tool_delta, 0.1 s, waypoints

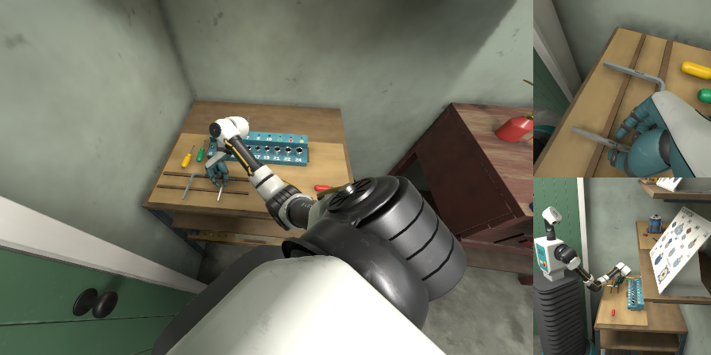R -174 624 401, 17 86 -49, -96 25 9, 6, tips 15 32 125, 16 62 125, 6 44 75, -10 40 66, -22 39 60. Base. Head -43 55. Camera 658, 0 82 57, 100 0 0

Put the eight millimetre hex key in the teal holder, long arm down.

R498499503500500500501t500500500i499499500m500500499r500500500l500500499 B501500500 E500499
